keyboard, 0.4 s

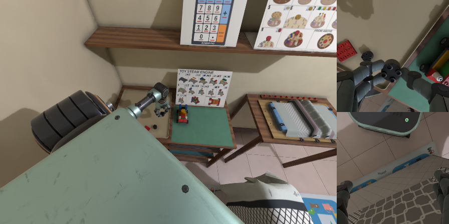R 275 997 -264, 0 100 0, 48 0 87, 126, tips 0 -75 146, 12 74 147, -12 74 147. L -41 749 496, 0 100 -1, 91 0 42, 22, tips 0 19 144, 12 -21 146, -12 -19 146. Base. Head 44 56. Camera 1685, 0 83 56, 100 0 0

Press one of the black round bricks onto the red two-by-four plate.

L> d105 w10 q2 x15
